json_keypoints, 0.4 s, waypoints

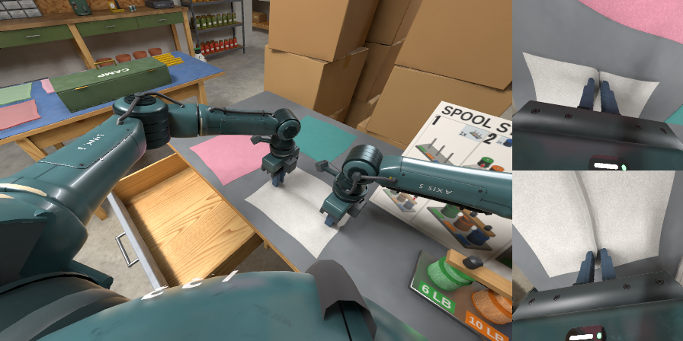R 429 -82 814, 1 1 -100, 88 -47 0, 13. L 518 88 814, 0 0 -100, 89 -46 0, 13. Base. Head 18 46. Camera 105 25 1285, 66 22 -72, 31 -95 0
{"right": {"points": [428.8, -83.3, 933.5, 414.8, -74.6, 813.5, 443.9, -90.1, 813.5]}, "left": {"points": [518.3, 88.2, 933.7, 532.5, 80.5, 813.7, 503.3, 95.8, 813.8]}, "base": [0.0, 0.0, 0.000], "head": [0.320, 0.799]}

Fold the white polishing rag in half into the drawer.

{"right": {"points": [427.7, -84.0, 930.4, 416.6, -76.9, 810.3, 441.3, -90.2, 810.5]}, "left": {"points": [518.1, 87.9, 932.1, 529.9, 82.4, 812.0, 505.2, 95.5, 812.3]}, "base": [-0.1, 0.0, 0.000]}
